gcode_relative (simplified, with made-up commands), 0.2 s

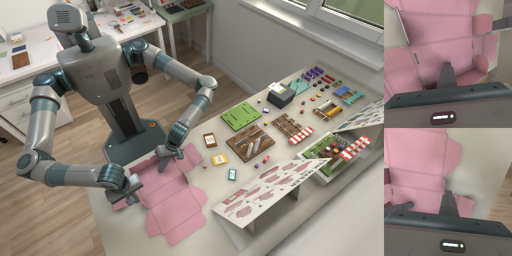R 715 -130 66, 0 4 -100, -2 -100 -4, 0. L 624 27 16, -1 -52 -86, -3 -86 52, 0. Base. Camera 1110 -32 941, -53 28 -80, 54 84 -6

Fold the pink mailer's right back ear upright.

T1 G91 G1 X0.2 Y21.5 Z-5.8 A3.6 B0.0 C-0.1 S0.0
T2 G91 G1 X0.0 Y0.0 Z0.0 A0.0 B0.0 C0.0 S0.2
